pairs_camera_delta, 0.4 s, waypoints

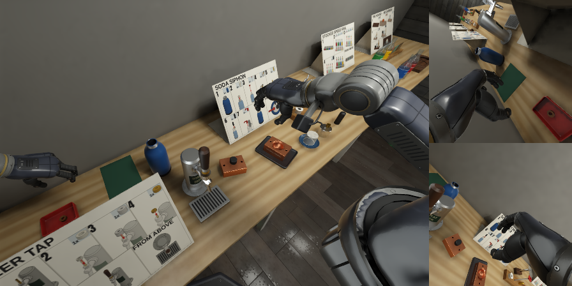R 152 -83 525, -3 37 93, -67 -70 26, 48, tips 15 15 125, 23 78 125, 6 78 125, -10 40 66, -21 39 60. L -493 119 593, -21 48 85, -90 24 -36, 60, tips 15 -9 124, 24 -84 126, 6 -85 126, -10 -40 66, -22 -39 60. Base. Head -17 49. Camera 726, 0 -66 -75

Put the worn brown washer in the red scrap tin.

R: position x=+0 y=+1 z=+0 grip=+1 thumb thumb_x=+0 thumb_y=+0 thumb_z=+0 index index_x=+0 index_y=+0 index_z=+0 middle middle_x=+0 middle_y=+0 middle_z=+0 ring ring_x=+0 ring_y=+0 ring_z=+0 little little_x=+0 little_y=+0 little_z=+0 | L: position x=+27 y=-44 z=-20 rotation rx=+1.3 ry=-1.6 rz=-1.7 grip=+1 thumb thumb_x=+0 thumb_y=+0 thumb_z=+1 index index_x=+0 index_y=+0 index_z=+0 middle middle_x=+0 middle_y=+0 middle_z=+0 ring ring_x=+0 ring_y=+0 ring_z=+0 little little_x=+0 little_y=+0 little_z=+0 | base forward=+0 left=+0 turn_left=+0.0 | head pan=+0.1 tilt=-0.1
